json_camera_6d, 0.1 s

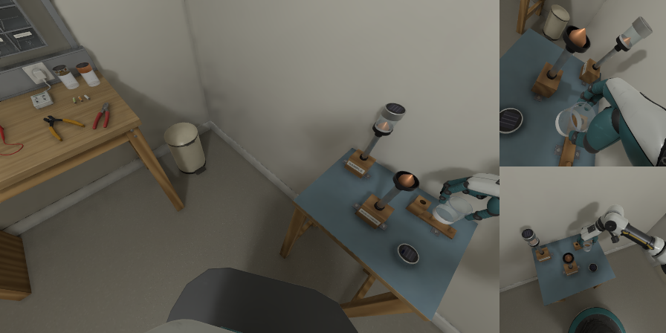R 543 106 531, 2 62 79, -52 -67 54, 43, tips 15 18 124, 24 76 126, 6 76 125, -10 42 56, -22 42 51. Base. Camera 1411, -2 -61 -79
{"arm": {"position": [0.543, 0.106, 0.531], "rotation": [-0.857, 0.416, -0.305, -0.515, -0.668, 0.537], "gripper": 0.043, "thumb": [0.015, 0.018, 0.124], "index": [0.024, 0.076, 0.126], "middle": [0.006, 0.076, 0.125], "ring": [-0.010, 0.042, 0.056], "little": [-0.022, 0.042, 0.051]}, "base": [0.000, 0.000, 0.000]}

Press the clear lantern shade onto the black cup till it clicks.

{"arm": {"position": [0.518, 0.056, 0.505], "rotation": [-0.865, 0.405, -0.297, -0.502, -0.675, 0.541], "gripper": 0.028, "thumb": [0.019, 0.061, 0.108], "index": [0.021, 0.052, 0.120], "middle": [0.005, 0.053, 0.117], "ring": [-0.011, 0.042, 0.056], "little": [-0.021, 0.041, 0.051]}, "base": [0.000, 0.000, 0.001]}
